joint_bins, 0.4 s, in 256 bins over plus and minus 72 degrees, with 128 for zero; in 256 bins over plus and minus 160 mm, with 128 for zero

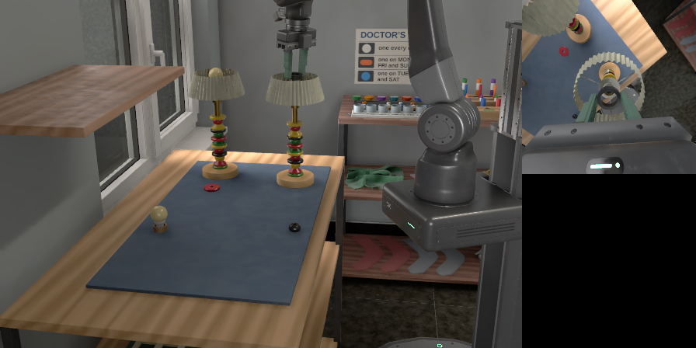R joints 49 23 81 -1 73 -165, 320 -405 338, 4 -7 -100, -89 -45 0, 42. Torso joints 454. Base. Camera 838 1338 699, -22 -91 -34, -97 24 -2

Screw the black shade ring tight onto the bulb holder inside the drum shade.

126 123 146 122 100 134 80 128 128 128 128
